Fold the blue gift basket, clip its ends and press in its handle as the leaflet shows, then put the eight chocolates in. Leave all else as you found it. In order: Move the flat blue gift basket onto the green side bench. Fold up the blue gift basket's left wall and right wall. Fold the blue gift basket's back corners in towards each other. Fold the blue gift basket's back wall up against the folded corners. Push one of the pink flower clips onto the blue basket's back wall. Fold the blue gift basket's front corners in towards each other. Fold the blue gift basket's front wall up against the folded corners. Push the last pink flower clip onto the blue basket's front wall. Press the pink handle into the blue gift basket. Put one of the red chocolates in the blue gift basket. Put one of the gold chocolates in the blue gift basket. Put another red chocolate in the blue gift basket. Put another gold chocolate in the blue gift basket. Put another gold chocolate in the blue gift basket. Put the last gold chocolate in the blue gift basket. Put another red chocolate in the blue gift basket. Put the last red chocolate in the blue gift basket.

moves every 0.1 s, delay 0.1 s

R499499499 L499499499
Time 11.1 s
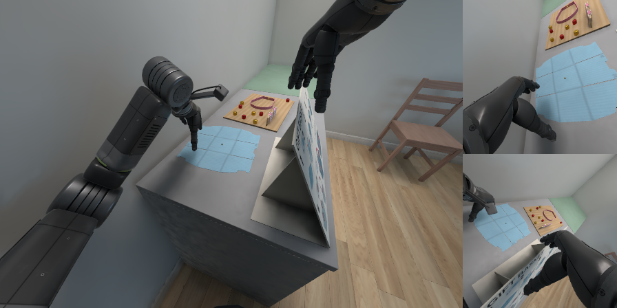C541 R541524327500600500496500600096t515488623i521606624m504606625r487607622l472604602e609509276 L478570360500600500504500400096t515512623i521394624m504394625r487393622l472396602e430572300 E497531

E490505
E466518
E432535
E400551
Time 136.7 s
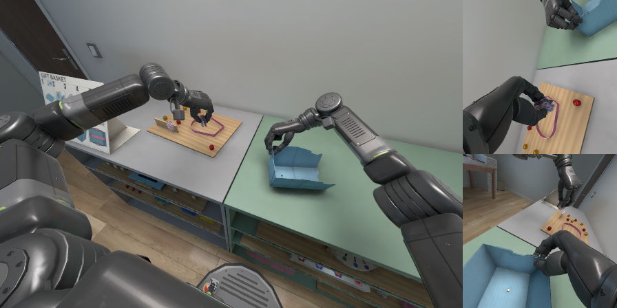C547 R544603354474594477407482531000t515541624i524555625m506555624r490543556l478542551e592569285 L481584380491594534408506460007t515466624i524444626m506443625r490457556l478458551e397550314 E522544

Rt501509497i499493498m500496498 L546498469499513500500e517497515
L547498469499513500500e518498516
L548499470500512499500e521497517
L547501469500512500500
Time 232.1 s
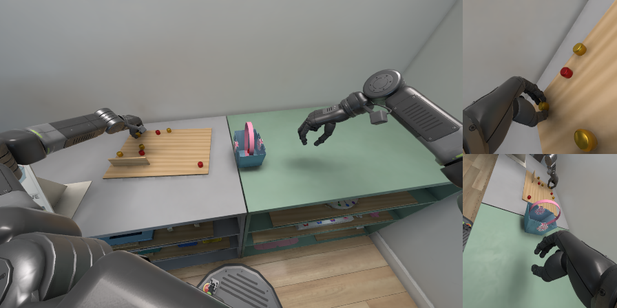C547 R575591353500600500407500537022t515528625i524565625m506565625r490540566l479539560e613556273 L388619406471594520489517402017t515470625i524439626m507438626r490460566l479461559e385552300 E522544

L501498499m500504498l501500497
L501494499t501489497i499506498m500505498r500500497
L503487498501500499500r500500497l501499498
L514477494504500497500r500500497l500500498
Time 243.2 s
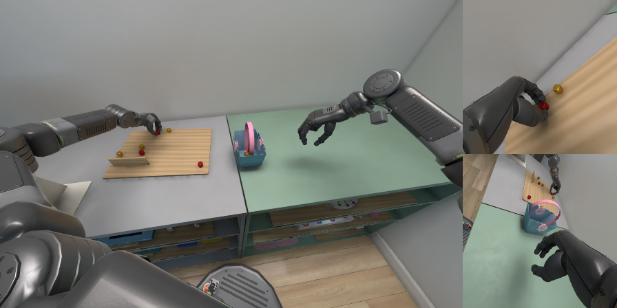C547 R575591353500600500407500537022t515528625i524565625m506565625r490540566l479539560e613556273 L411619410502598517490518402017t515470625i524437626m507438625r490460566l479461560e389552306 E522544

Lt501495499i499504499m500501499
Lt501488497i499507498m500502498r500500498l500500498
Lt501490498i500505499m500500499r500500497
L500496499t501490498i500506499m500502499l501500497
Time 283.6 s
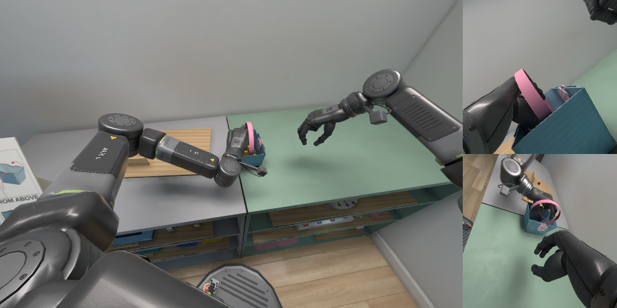C547 R574591353500600500407500537022t515528625i524565625m506565625r490540566l479539560e612556273 L519604373520564574486577438023t515472624i524434625m506434625r490460566l479461560e432565334 E522544

L492473490507488484500e509504502
L490470490505492490500
L486473490501497497500t500503500i500497500m500497500
L469479492496500501500
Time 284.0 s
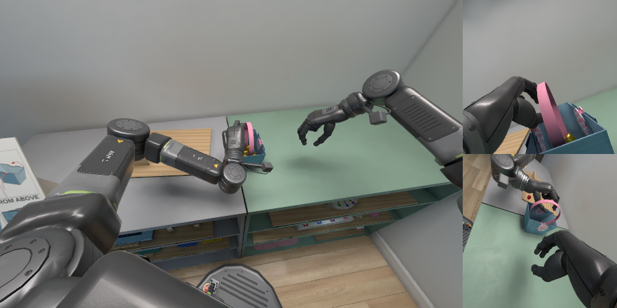C547 R574591353500600500407500537022t515528625i524565625m506565625r490540566l479539560e612557273 L515593370522552582513582445023t515472624i524434625m506434625r490460566l479461560e434567334 E522544

L452488494491501504500i500497500m500497500e447480482
L442495497489501504500e436480472
L440499500489501504500e435479464
L441503501489501504500
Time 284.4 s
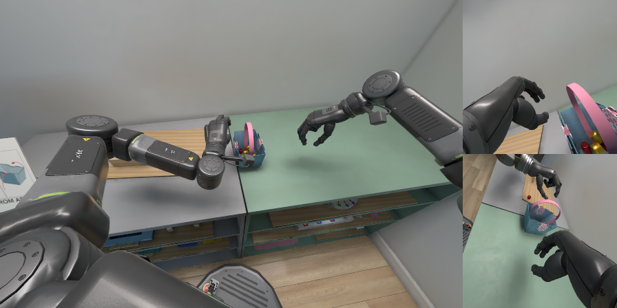C547 R574591353500600500407500537022t515528625i524565625m506565625r490540566l479539560e612557273 L499588368520561577509577437029t515475624i524431625m506431625r490460566l479461560e415560328 E522544

L442504502489501504500
L442505502488501504500
L442506503488501505500
L442507503488501505500
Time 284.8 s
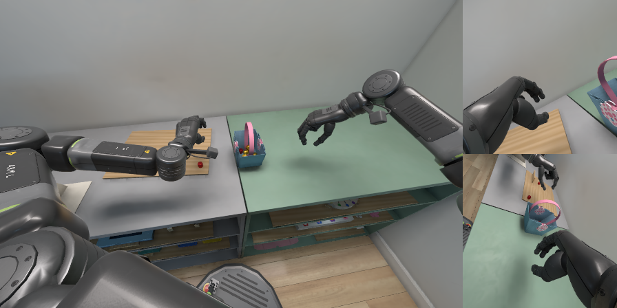C547 R575591353500600500407500537022t515528625i524565625m506565625r490540566l479539560e612556273 L475590369517573566504566425030t515475624i524431625m506431625r490460566l479461560e391555308 E522544

L443508503489502504500
L442509503489502504500
L443510504489501504500
L444512504488501504500e489499461
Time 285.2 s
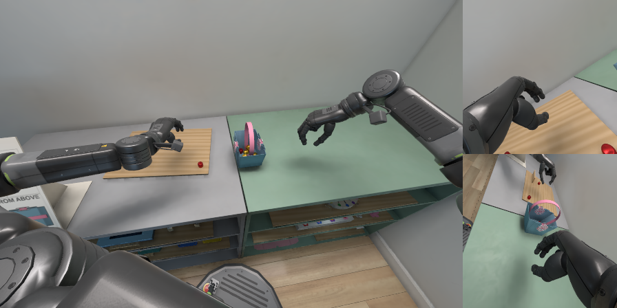C547 R575591353500600500407500537022t515528625i524565625m506565625r490540566l479539560e613557273 L451594371514584553499554416030t515475624i524431625m506431625r490460566l479461560e377553285 E522544

L445514504488501504500e492498467
L445515504489501504500e495496475
L446517504489501505500
L451515504489501504500
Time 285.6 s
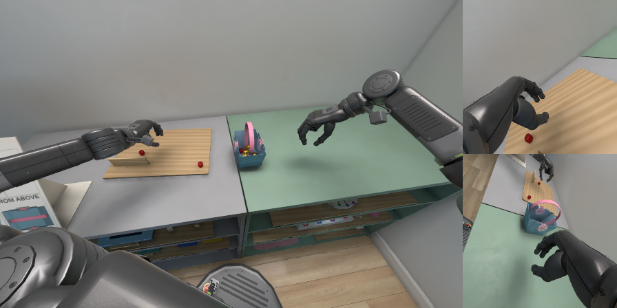C547 R575591353500600500407500537022t515528625i524565625m506565625r490540566l479539560e613557273 L428601373509592538495539408030t515475624i524431625m506431625r490460566l479461560e374552271 E522544

L457513503488502504500
L459512503488502505500
L462510503489501505500
L476506502
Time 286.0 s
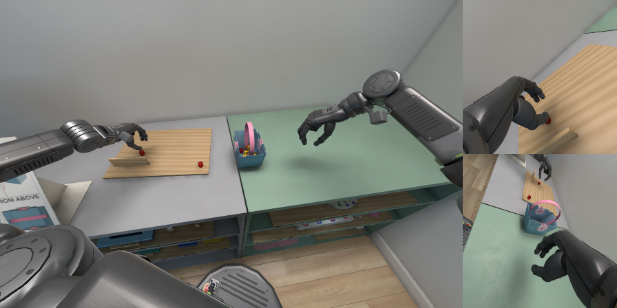C547 R575591353500600500407500537022t515528625i524565625m506565625r490540566l479539560e613556273 L409607374504597523491523403030t515475624i524431625m506431625r490460566l479461560e374547270 E522544

hold
hold
hold
L501499499
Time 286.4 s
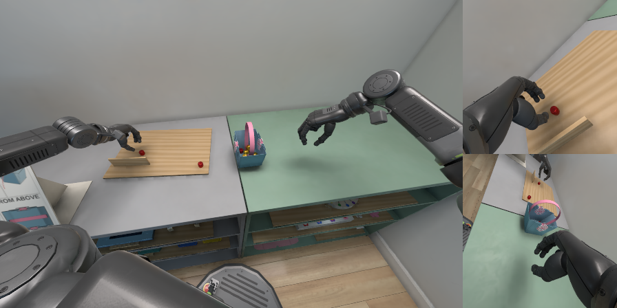C547 R575591353500600500407500537022t515528625i524565625m506565625r490540566l479539560e613556273 L403609375502598518490518402030t515475624i524431625m506431625r490460566l479461560e374546271 E522544

L501501499
L504512499
L507522499
L507524499
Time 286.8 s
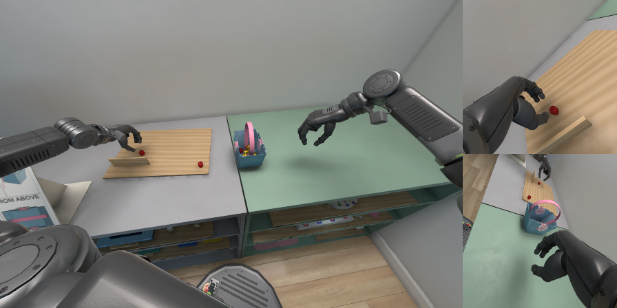C547 R575591353500600500407500537022t515528625i524565625m506565625r490540566l479539560e613557273 L403611375501598518490518402030t515475624i524431625m506431625r490460566l479461560e374546271 E522544

L503516499500500500500t500497500i500503500m500502500
L501509499t500495500i500505500m500504500
L501504499i500505500m500504500
Lt500496500i500505500m500504500
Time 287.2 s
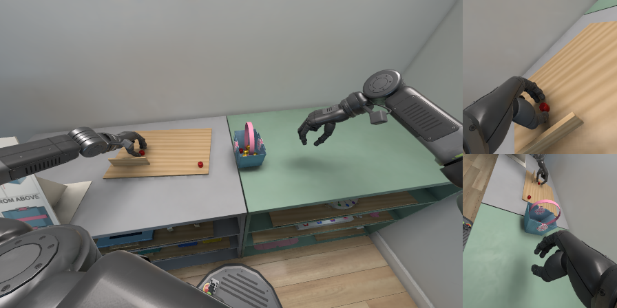C547 R575591353500600500407500537022t515528625i524565625m506565625r490540566l479539560e613556273 L405619375502598518490518402025t515473624i524433625m506432625r490460566l479461560e374547274 E522544

L500499499t500496500i500505500m500504500
Li500505500m500504500
Lt500501500i500501500m500505500
Lm500502500
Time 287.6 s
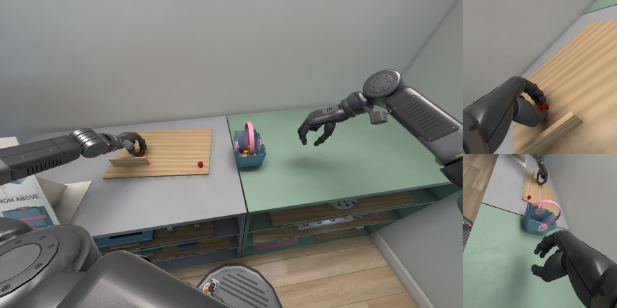C547 R575591353500600500407500537022t515528625i524565625m506565625r490540566l479539560e613557273 L405619375502598518490518402017t515470624i524438626m506437625r490460566l479461560e374547274 E522544

Lt501495499i499504499l500500499
Lt501489497i499506498m500501498r500500497l500500497
L501496499t501492498i499504499m500501499
L501492499t501492498i499504499m500502499r500500497
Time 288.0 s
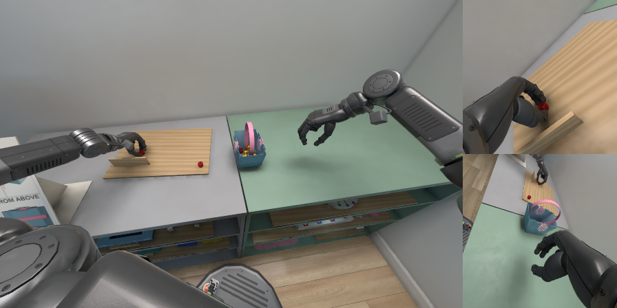C547 R575591353500600500407500537022t515528625i524565625m506565625r490540566l479539560e613557273 L405619375502598518490518402016t515470624i524439626m506438625r490460565l478461559e374547274 E522544

L507483498502500499500t501492498i499505498r500500497l501499498
L519473496506500498500m500503499l501499498e497502487
L533467495510499496500r500500497l501499498
L544468494512499496500t501491498i499505499r500500497l500500498
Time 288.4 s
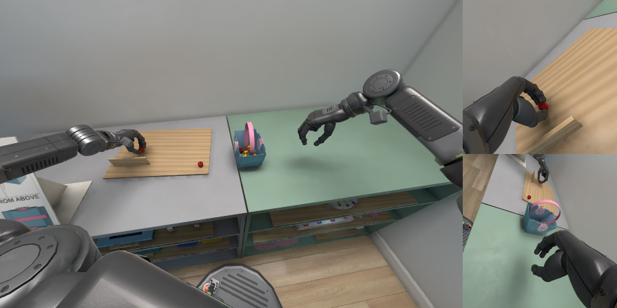C547 R575591353500600500407500537022t515528625i524565625m506565625r490540566l479539560e613556273 L406615375503598519490519402015t515469624i524439625m506438625r490460562l479460556e374547272 E522544

L550472494512499496500l500500498
L554475494512499496500r500499497l500500498
L556479495512499495500m499503499l500499498
L557482495512499495500i499506498l500499498
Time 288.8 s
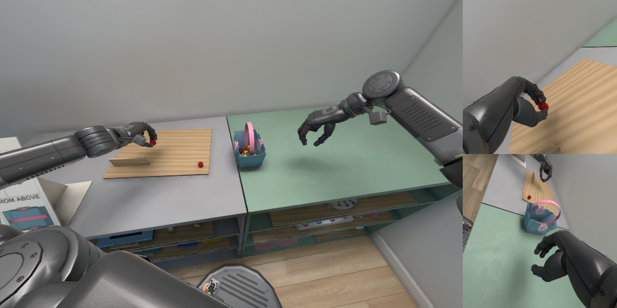C547 R575591353500600500407500537022t515528625i524565625m506565625r490540566l479539560e613557274 L423603373507594535493535407015t514469624i524439626m507438625r490460559l479460553e374551271 E522544

L556484495511499496500r500499499
L556485494511499496500
L557487494511499496500
L558488495512498495500t502490497r499499499
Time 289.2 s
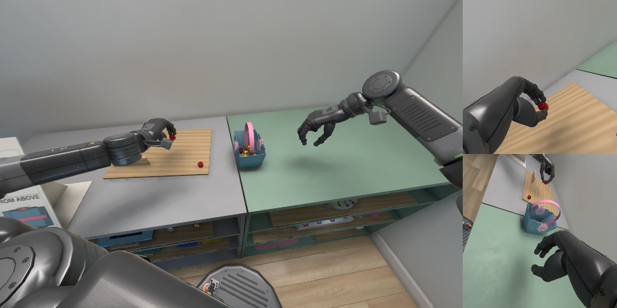C547 R575591353500600500407500537022t515528625i524565625m506565625r490540566l479539560e613557273 L449595371513585551498551414015t514469624i524439625m506438625r490459557l478459551e377553283 E522544

L558489495512498496500
L558490495512499496500m500504498r499499499e539506560
L558491495511499496500i499506498e545506559
L557492496512499496500e553508556
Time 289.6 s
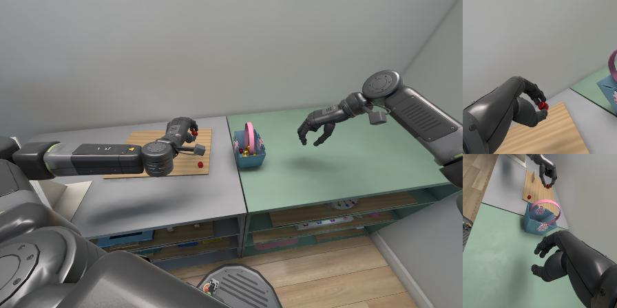C547 R575591353500600500407500537022t515528625i524565625m506565625r490540566l479539560e613557273 L472591369517575564503565424015t514468624i524439626m506438625r490458556l478459551e389555306 E522544

L558494496512499496500t501489497i499507498r500499500e559514551
L558496496511499496500e563517544
L558499498511498496500m500503499e567518538
L558502500512498496500t502489497e568520530
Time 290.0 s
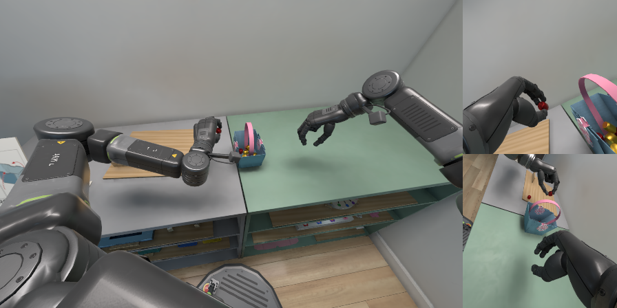C547 R575591353500600500407500537022t515528625i524565625m506565625r490540566l479539560e612557273 L495588368520563575509575435014t514469624i524439625m506439624r490457556l478458551e412560326 E522544

L548510503509499497500e556519519
L531517506505500498500e535515509
L516524508500503503500
L509528508496508510500
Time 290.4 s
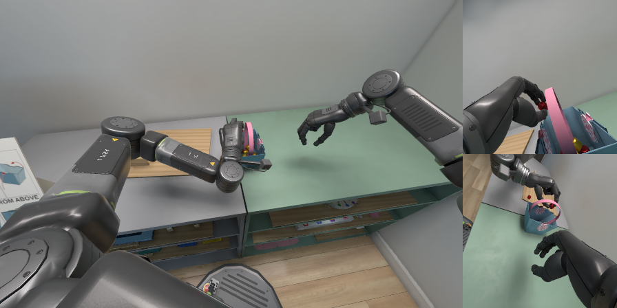C547 R574591353500600500407500537022t515528625i524565625m506565625r490540566l479539560e612556273 L514592370521552583513582445014t514469624i524439625m506439625r490457556l478458551e433566334 E522544

L507526508494511515500
L507522508493512518500
L508516507492512519500e495482501
L509512504491512520500
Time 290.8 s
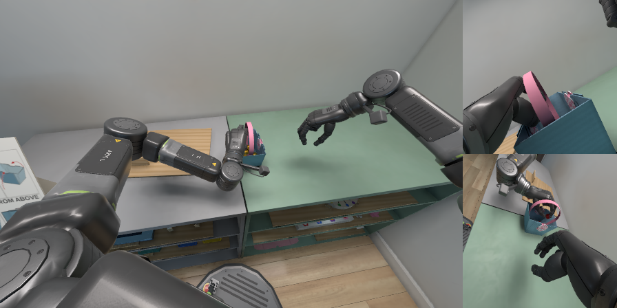C547 R574591353500600500407500537022t515528625i524565625m506565625r490540566l479539560e612556273 L518603373521561576491579439014t514469624i524439625m506439625r490457556l478458551e433566334 E522544

L508508501491512519500
L506507498490512518500
L504508498489511519500
L502510499486510520500e503475502
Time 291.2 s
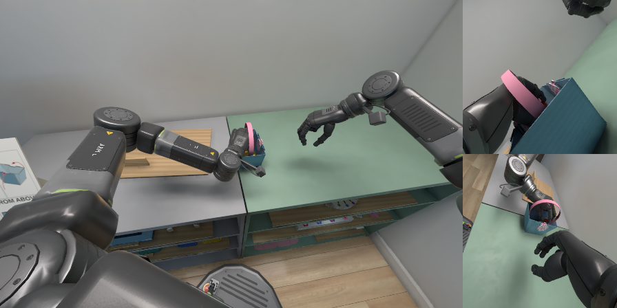C547 R574591353500600500407500537022t515528625i524565625m506565625r490540566l479539560e612557273 L521608374514575565461564434014t514469624i524439625m506439625r490457556l478458551e431559335 E522544

L500511498486507520500e507475503
L498509496487503518500e510479503
L497507496491501514500t501494499i499503499m500502500e511486503
L498502497t500501500i500501500m500501500e505493501
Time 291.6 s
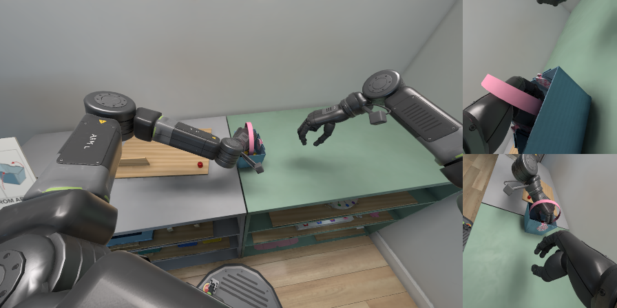C547 R574591353500600500407500537022t515528625i524565625m506565625r490540566l479539560e612557273 L521613373498587550440538430014t514469624i524439625m506439625r490457556l478458551e434549335 E522544

Li500499500m500499500e501499500
Lt500501500i500498500m500498500
Lt500501500i500497500m500497500
Lt500502500i500497500m500497500
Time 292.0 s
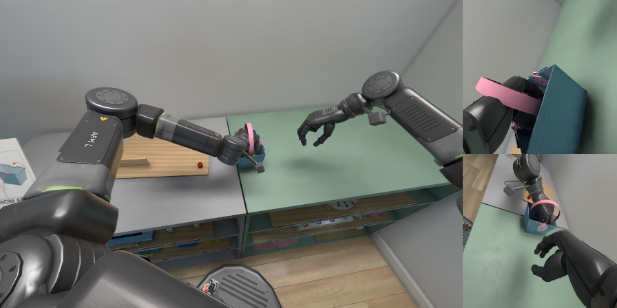C547 R575592353500600500407500537022t515528625i524565625m506565625r490540566l479539560e612557273 L520615372492588546437532429018t514471624i524438626m506438625r490457556l478458551e435548336 E522544

hold
Li500497500r500500503l500501503
Lt501500500r500503506
Lt501500500m500499500r500501504l501502506
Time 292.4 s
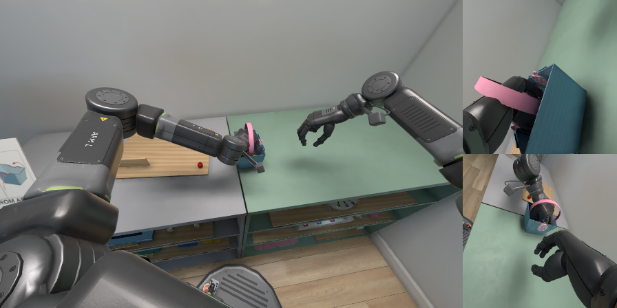C547 R574592353500600500407500537022t515528625i524565625m506565625r490540566l479539560e612557273 L520615372493588546437532429023t514472624i524435626m506435625r490457557l478459552e435548336 E522544

Li499500500r500502505
Lr500501505l500500503
Lr500502503l500500502
Lr500500502l500500502
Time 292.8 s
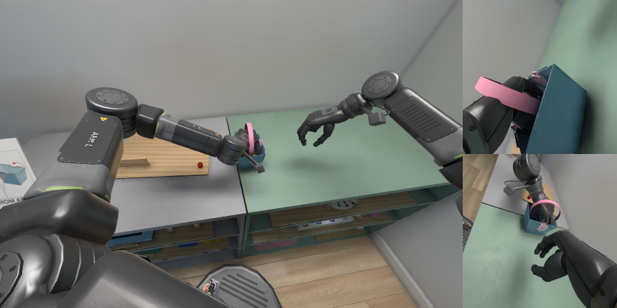C547 R574592353500600500407500537022t515528625i524565625m506565625r490540566l479539560e612557273 L520615372493588546437532429024t515472624i524434626m506434625r490460564l478461557e435548336 E522544

Lr500500501
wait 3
L499500500
hold
hold
